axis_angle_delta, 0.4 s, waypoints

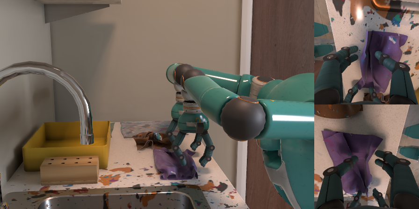R 413 -64 41, -1 0 -100, -100 -1 1, 39, tips 0 -29 145, 12 28 147, -12 28 147. L 416 88 40, 0 0 -100, 100 0 0, 39, tips 0 29 146, 12 -28 147, -12 -28 147. Base. Camera 637 1159 412, -11 -98 -18, -99 11 -1

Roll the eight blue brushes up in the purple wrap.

right position: 0.4 0.1 2.2; gripper: 4.0; thumb: 0.0 -0.1 0.0; index: 0.0 0.0 0.0; middle: 0.0 0.0 0.0
left position: 0.3 0.0 2.3; rotation: 0.91 0.04 -0.41 0.1; gripper: 3.9; thumb: 0.0 -0.1 0.0; index: 0.0 0.0 0.0; middle: 0.0 0.1 0.0
base: 0.0 0.0 0.0
